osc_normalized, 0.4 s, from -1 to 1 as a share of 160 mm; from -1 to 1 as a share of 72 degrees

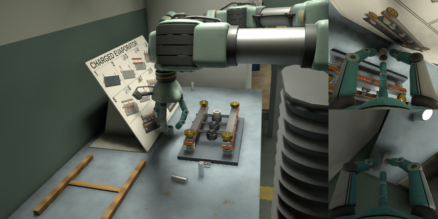R 661 -458 908, 13 -3 -99, 3 100 -3, 34, tips 0 -25 146, 22 12 146, -22 12 146. L 530 -33 885, 0 0 -100, 85 -52 0, 34, tips 0 25 146, 22 -13 147, -22 -13 147. Base. Camera 272 738 1289, 31 -87 -39, -95 -30 -8

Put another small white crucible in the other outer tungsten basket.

[0.000, 0.000, 0.000, 0.000, 0.000, 0.000, 0.52, 0.000, 0.000, 0.000, 0.000, 0.000, 0.000, 0.000, 0.000, 0.000, 0.002, 0.000, 0.004, 0.000, 0.000, 0.000, 0.66, 0.000, -0.026, 0.006, -0.033, 0.019, -0.001, 0.033, 0.019, -0.001, 0.000, 0.000, 0.000]
